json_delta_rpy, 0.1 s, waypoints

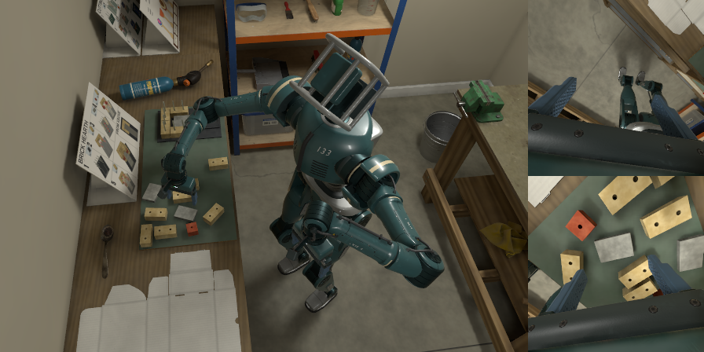R 504 -229 123, 1 0 -100, 65 -76 1, 89. L 353 297 377, 0 0 -100, 0 -100 0, 110. Base. Camera 777 664 1478, -35 -48 -80, -83 56 2

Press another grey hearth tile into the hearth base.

{"right": {"position": {"x": -0.1, "y": 0.2, "z": -9.8}, "rotation": {"roll": 0.1, "pitch": 0.0, "yaw": -0.9}}, "left": {"position": {"x": -0.5, "y": -0.2, "z": -0.2}}, "base": {"forward": -0.4, "left": -0.3, "turn_left": 0.0}}
